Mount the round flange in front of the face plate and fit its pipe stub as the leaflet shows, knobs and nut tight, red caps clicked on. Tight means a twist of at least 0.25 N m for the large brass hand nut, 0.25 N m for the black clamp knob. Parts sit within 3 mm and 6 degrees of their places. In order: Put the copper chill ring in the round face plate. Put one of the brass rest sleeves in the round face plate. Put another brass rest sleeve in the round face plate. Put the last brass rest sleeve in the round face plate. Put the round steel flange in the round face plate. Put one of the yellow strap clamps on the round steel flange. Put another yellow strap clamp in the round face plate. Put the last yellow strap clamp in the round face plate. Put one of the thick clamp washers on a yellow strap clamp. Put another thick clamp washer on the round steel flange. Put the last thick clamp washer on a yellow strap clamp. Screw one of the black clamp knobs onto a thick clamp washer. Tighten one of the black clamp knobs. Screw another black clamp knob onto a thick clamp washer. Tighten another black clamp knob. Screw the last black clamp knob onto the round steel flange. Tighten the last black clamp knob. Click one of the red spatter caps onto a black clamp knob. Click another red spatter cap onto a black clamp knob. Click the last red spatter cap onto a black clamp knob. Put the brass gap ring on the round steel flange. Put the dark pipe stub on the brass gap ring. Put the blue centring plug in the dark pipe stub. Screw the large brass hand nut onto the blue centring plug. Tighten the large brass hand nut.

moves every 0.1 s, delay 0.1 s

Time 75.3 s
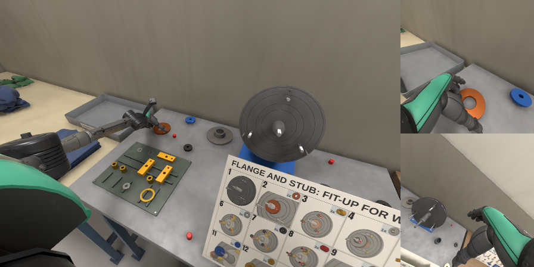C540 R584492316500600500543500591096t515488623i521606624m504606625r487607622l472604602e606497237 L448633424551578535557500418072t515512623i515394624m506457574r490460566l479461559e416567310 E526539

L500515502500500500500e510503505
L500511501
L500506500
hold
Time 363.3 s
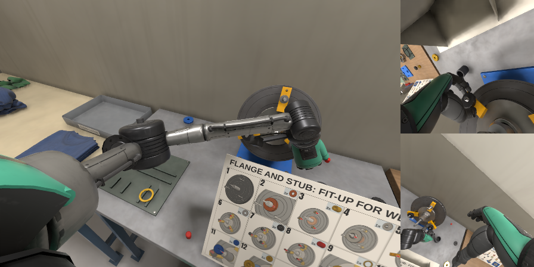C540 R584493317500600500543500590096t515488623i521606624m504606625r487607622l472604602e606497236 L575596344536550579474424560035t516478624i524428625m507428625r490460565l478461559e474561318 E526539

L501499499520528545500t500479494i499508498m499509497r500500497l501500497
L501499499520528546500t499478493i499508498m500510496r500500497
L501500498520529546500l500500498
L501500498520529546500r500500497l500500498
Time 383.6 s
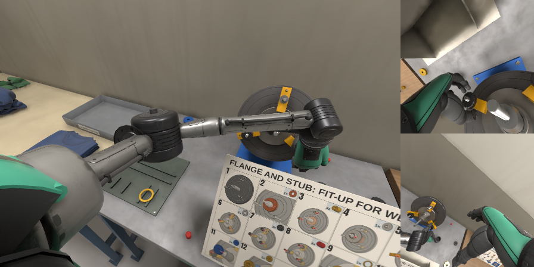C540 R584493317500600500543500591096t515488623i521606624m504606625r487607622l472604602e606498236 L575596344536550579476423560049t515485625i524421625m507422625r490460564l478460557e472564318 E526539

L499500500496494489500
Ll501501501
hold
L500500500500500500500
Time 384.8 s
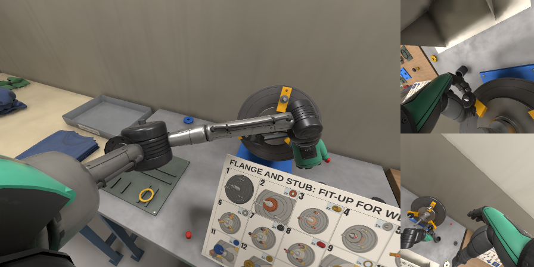C540 R584493317500600500543500590096t515488623i521606624m504606625r487607622l472604602e606497236 L575596345536549579474424559034t516477624i523430625m506428625r490460565l479461559e473564318 E526539

L501499499521528546500t499482495i499507498m500509497r500500497
L501500499521528546500t499479494i499508498m501510497r500500497l501499498
L500500498520529546500t499477493i499509498m500511496r500500497l500500498
L500500498520529546500r500500497l500500498
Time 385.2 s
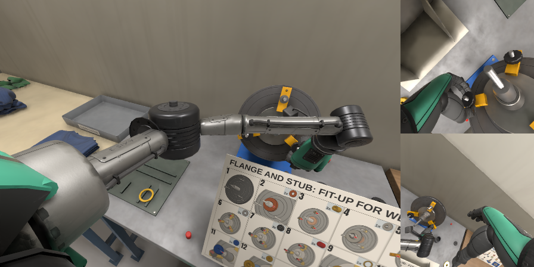C540 R584493317500600500543500590096t515488623i521606624m504606625r487607622l472604602e606497236 L575595345537549579545416531032t517476624i523430625m506429625r490460561l479460556e490551314 E526539

L501500499521528546500l500500498e530495476
L500499499517522536500r500499498l500499498e520506482
L500500498508511519500
hold
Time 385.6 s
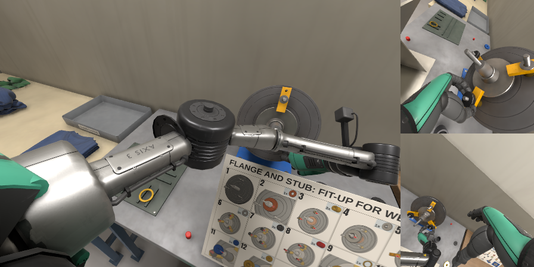C540 R584493317500600500543500590096t515488623i521606624m504606625r487607622l472604602e606498236 L575595345536550579590461483032t517476624i523431625m505429625r491459558l479460553e502549305 E526539

Lt498477493r499499499l500499499
hold
Lt499488497i500504499m501506498
L499500498500500499500t501500500i500500501m500501500r501501501l500501501
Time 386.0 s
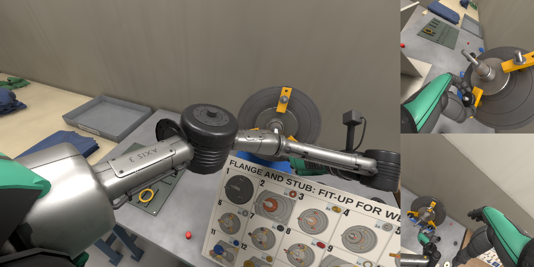C540 R584493317500600500543500590096t515488623i521606624m504606625r487607622l472604602e606498236 L576595345536550579591462483032t516476624i523431625m505429625r490458557l478459552e502549304 E526539

L499500499498498495500t500501500i500499500m500499500
L499500499495494490500t500501500i500499500m499499500
L500500499490487480500t500501500i500498500m500498500
L499501500485479467500t500502500i500497500m500497500e483504514
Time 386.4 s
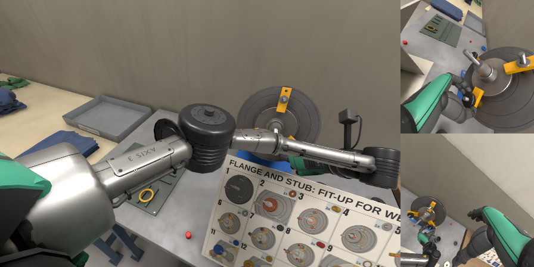C540 R584493317500600500543500591096t515488623i521606624m504606625r487607622l472604602e606498236 L575595344536550579588453490037t516479624i524428625m505427625r491460558l478460553e500550306 E526539

L499501501481474458500t500507500i499493500m500495500r500500502l500500502e473500522
L499501501480472455500t499506500i500494500m501496500l501502503e465501525
L499500500479471454500r499500504l501501505
L498501499479471454500t499501500r499500504
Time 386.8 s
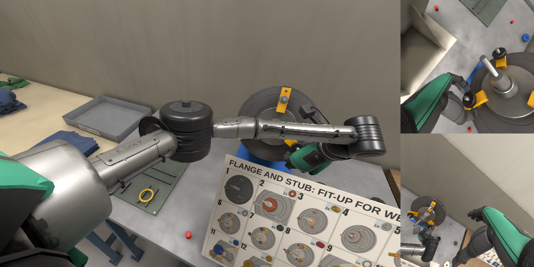C540 R584493317500600500543500590096t515488623i521606624m504606625r487607622l472604602e606498236 L575596345536549579542416534048t516485624i523422625m506422625r491460560l479461555e487552315 E526539

L499500500479472454500l500500503
L500500500479472454500r500500502
L499500500484478464500r500500502l500500501e464535498
L499500500492489482500r500500502l500500501
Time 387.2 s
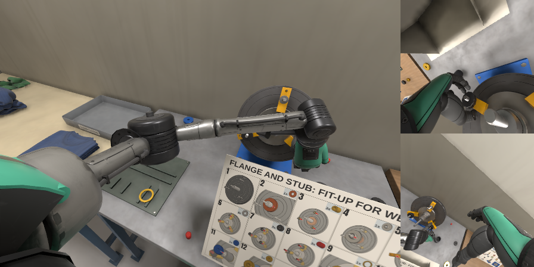C540 R584493317500600500543500591096t515488623i521606624m504606625r487607622l472604602e606498236 L575596345536550579467427561049t515486624i524421625m506422625r490460564l479461559e470566318 E526539

Lr500500502
hold
hold
hold
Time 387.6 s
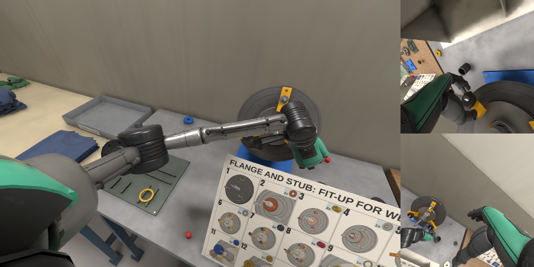C540 R584493317500600500543500591096t515488623i521606624m504606625r487607622l472604602e606497236 L575596345536550579458433561049t515486624i524421625m506422625r490460566l478461560e469567317 E526539

Lt500497500i500502500m500503500
L499500499501502501500t500491500i500508500m500508500
L500500499503505507500t500488500i500512500m500511500
L500499500506509514500t500497500i500501500m500501500
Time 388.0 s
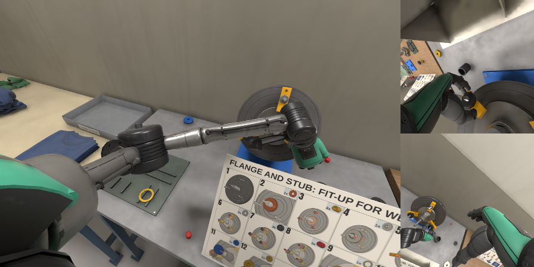C540 R584493317500600500543500591096t515488623i521606624m504606625r487607622l472604602e606497236 L575596344537549579460432561038t515480624i524427625m506427625r490460566l478461560e470566317 E526539

L501499500512516526500t500490498i499502499m500503498r500500498l501499498
L501499500518524538500t500480495i499506499m500508497r500500497
L501499500520528544500t500479494i499508498m500510496r500500497l501500497
L501499499521529546500t499478493i499508498m500511496r500500497l500500498
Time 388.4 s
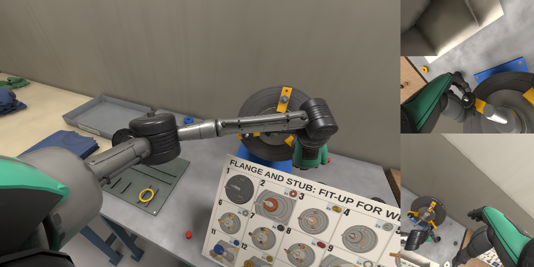C540 R584493317500600500543500591096t515488623i521606624m504606625r487607622l472604602e606497236 L575596345537549579509414550032t517476624i523430625m506428625r490460564l479460558e483555316 E526539

L501500499521529546500t499479494r500500497l500500498
L501500499521528546500r500500497l500500498
L501500499521528546500t498479494m499510497r500500497l501499498
L501500499519526543500l500499498e525501478
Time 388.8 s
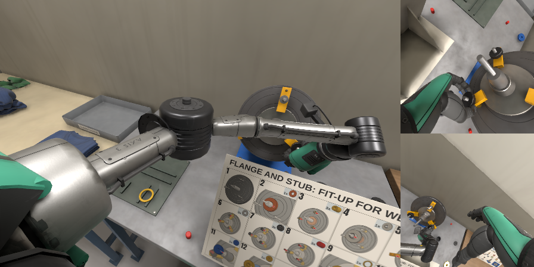C540 R584493317500600500543500591096t515488623i521606624m504606625r487607622l472604602e606497236 L575595345537549579574433507032t518476624i523431624m506429624r490460560l479460555e499547308 E526539

L501500498512517528500r500499497l500499498
hold
L500501498501501502500t497479494l500499498
Lr499499499
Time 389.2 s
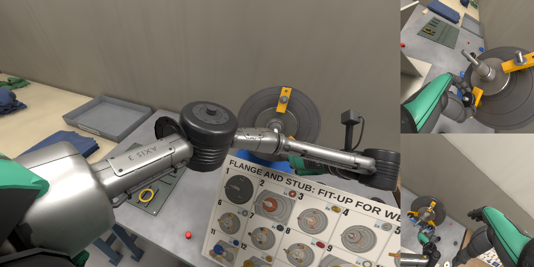C540 R584493317500600500543500590096t515488623i521606624m504606625r487607622l472604602e606498236 L576595345536550579591462483032t517476624i523431624m505429624r490459557l479459552e502548305 E526539

Lt497484496i500505499m500507498r500499499
Lt499495499i500502500m500503500r500500501l500500501
L500501499499499498500t500501500i500499500m500499500r500501501l500501501
L500501499497496493500t500501500i500499500
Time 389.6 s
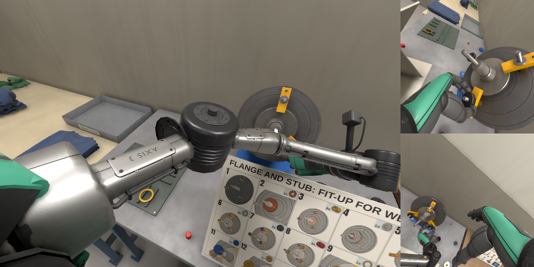C540 R584493317500600500543500590096t515488623i521606624m504606625r487607622l472604602e606498236 L576595345536550579591461483034t518478624i523430625m506428625r490459557l478459552e502548305 E526539

L500501499494492486500t500501500i500498500m500498500
L499501499488484473500t500502500i500498500m500498500
L499500500482476462500t499506500i499494500m500495500r500500501l501500501
L498499502480472456500t498507500i500493500r500501503l500500503e469501524
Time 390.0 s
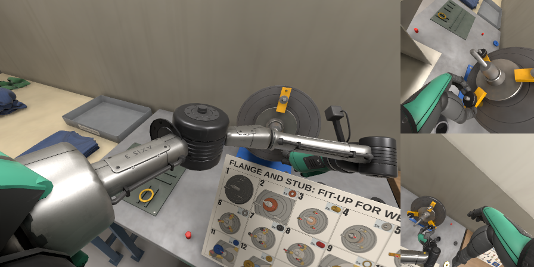C540 R584493317499600500543500590096t515488623i521606624m504606625r487607622l472604602e606498236 L575596344536550579572431510041t517481624i523426625m506425625r490459558l478459553e496551309 E526539

L498500501479471454500t498505500i500496500r500500506l500501503e463502526
L499500500479471454500t499501500m501499500r500500505
L499500500479472454500m501499500l500500502
L500500500479472454500r500500502
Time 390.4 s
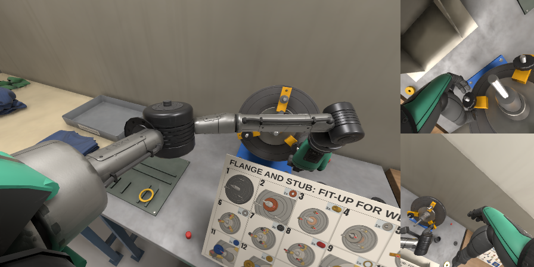C540 R584493317500600500542500591096t515488623i521606624m504606625r487607622l472604602e606497236 L575596344536549579504414552049t516485624i523422625m506422625r490460564l478460556e480556318 E526539

L500500500480474457500r500500502l501500502e457541499
L499500500488483472500i500499501
Lr500500501l500500502
Lt499500500
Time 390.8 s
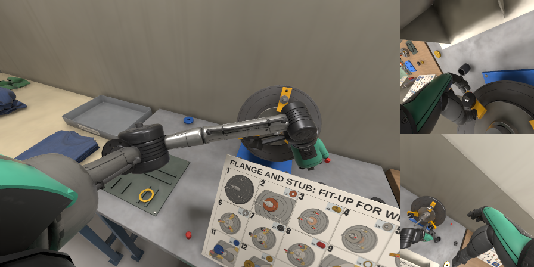C540 R584493317500600500543500591096t515488623i521606624m504606625r487607622l472604602e606498236 L575596344536549579458433561049t516485624i523421625m507421625r490460566l479460558e469567317 E526539

L501500500500500500500l500500501
Lt500497500i500503500m500502500l501501501
L500500500500501501500t500491500i500508500m500508501
L499500500501502502500t500488500i500512500m500511501
